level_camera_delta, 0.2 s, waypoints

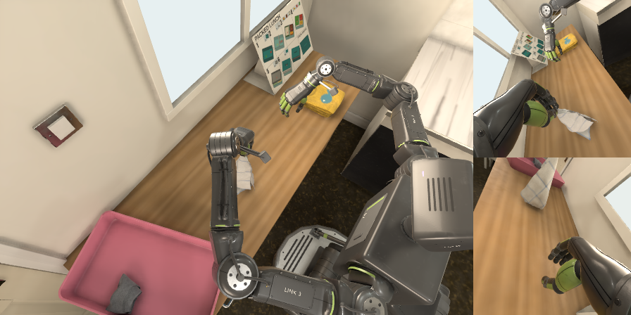R 233 864 713, -2 100 -1, -92 -2 -39, 37, tips 15 21 125, 21 73 126, 4 73 126, -12 73 121, -28 75 109. L 24 730 431, 2 100 0, -37 1 -93, 0, tips 14 -44 123, 22 -54 125, 4 -53 124, -12 -49 122, -28 -51 109. Base. Camera 980, -1 87 49, 100 1 0

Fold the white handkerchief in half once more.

R503478483497503509501t500500500i500500500m500500500r500500500l501500499 L502470505500498500500t502494498i499506498m500500499r500500500l500500500 B500500500
